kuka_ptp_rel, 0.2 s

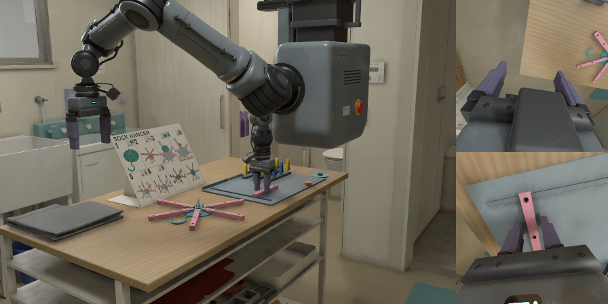R joints 91 61 -122 115 -62 -12 -125, 378 -326 36, 0 0 -100, 100 -6 0, 36. L joints -33 135 27 97 -70 35 126, 487 417 332, 0 0 -100, 0 -100 0, 94. Torso joints 688. Base. Camera -507 1210 542, 55 -81 -20, -83 -56 -1

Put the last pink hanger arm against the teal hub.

R: PTP_REL {A1 1.05, A2 -0.86, A3 -2.49, A4 -0.37, A5 1.78, A6 0.10, A7 0.15}
R: GRIP(0.0)
L: PTP_REL {A1 0.16, A2 0.11, A3 0.00, A4 -0.11, A5 -0.16, A6 0.21, A7 -0.12}
SET_torso({t1 -1.9})
